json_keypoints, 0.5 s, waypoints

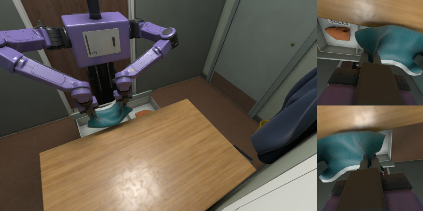R 398 -184 910, -10 7 -99, -1 -100 -7, 13. L 397 -10 909, -10 -7 -99, 0 -100 7, 15. Base. Camera 1044 -201 1597, -57 40 -71, 50 86 8
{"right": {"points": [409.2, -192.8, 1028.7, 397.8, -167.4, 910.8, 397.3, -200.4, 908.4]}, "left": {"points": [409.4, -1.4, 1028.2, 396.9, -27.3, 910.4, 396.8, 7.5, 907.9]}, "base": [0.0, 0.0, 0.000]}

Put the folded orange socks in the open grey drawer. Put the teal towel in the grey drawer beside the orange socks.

{"right": {"points": [352.9, -216.6, 927.8, 336.4, -194.5, 810.3, 335.8, -221.2, 808.4]}, "left": {"points": [353.1, -23.7, 928.3, 336.8, -45.1, 810.6, 336.7, -17.6, 808.8]}, "base": [-0.2, 0.0, 0.000]}
